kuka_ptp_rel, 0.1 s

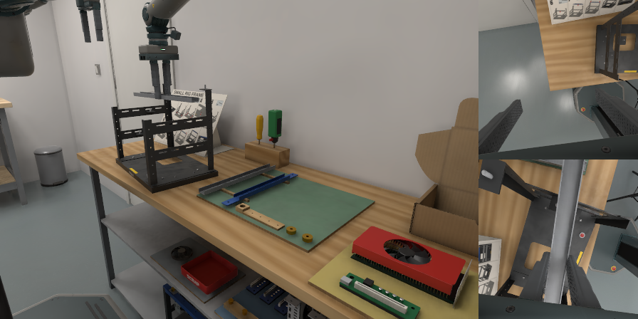R joints 104 27 -112 119 -86 71 -4, 501 -86 1099, 0 -1 -100, -100 -6 0, 30. L joints 109 68 -82 116 -72 109 -128, 472 400 1306, 0 0 -100, 0 -100 0, 128. Torso joints 868. Base. Camera -76 -1057 1219, 67 68 -31, 71 -70 0

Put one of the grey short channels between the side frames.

R: PTP_REL {A1 -1.02, A2 -2.00, A3 -0.38, A4 -1.02, A5 -0.91, A6 -0.65, A7 3.41}
R: GRIP(19.6)
L: PTP_REL {A1 0.00, A2 -0.04, A3 0.00, A4 0.03, A5 0.01, A6 0.00, A7 0.06}
